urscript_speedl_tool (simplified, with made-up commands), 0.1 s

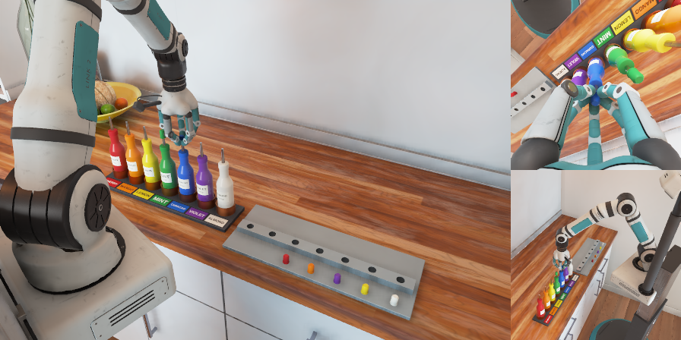R -207 558 968, 0 100 0, 46 0 89, 13, tips 0 -15 146, 14 -2 145, 6 13 146, -11 9 146, -13 -8 146. Base. Camera 774, -1 57 82, 100 1 0

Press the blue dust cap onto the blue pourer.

speedl(in_tool([0.000, 0.000, 0.000, 0.00, 0.00, 0.00]), a=5)
rq_move(229)
set_thumb([0.000, -0.021, -0.002])
set_index([0.029, -0.013, -0.005])
set_middle([0.011, 0.021, -0.002])
set_ring([-0.011, 0.021, -0.002])
set_little([-0.030, -0.017, -0.004])
set_base([0.000, 0.000, 0.00])
